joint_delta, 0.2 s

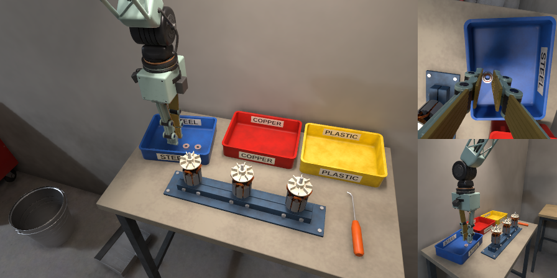R joints 12 51 90 0 40 -84, 869 -179 87, -2 0 -100, 95 -31 -2, 20. Torso joints 210. Base. Camera 212 -343 701, 72 6 -69, 3 -100 -6

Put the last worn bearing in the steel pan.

R491534480504473506480 B500500500
